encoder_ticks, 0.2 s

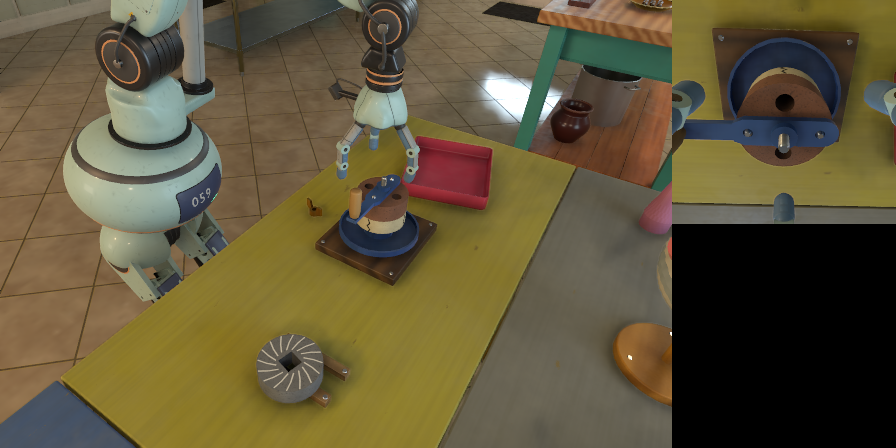R joints -6 17 107 -1 48 -47, 441 45 178, -2 0 -100, 60 80 -1, 120, tips 0 -68 147, 59 34 147, -59 34 146. Torso joints 269. Base. Camera 679 -655 638, -31 70 -64, 90 43 3
1984,2245,3268,2038,2598,1510,120,0,-68,147,59,34,147,-59,34,146,269,0,0,2048

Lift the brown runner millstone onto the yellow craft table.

1989,2297,3237,2035,2568,1524,120,0,-67,147,59,34,147,-59,34,147,269,0,0,2048
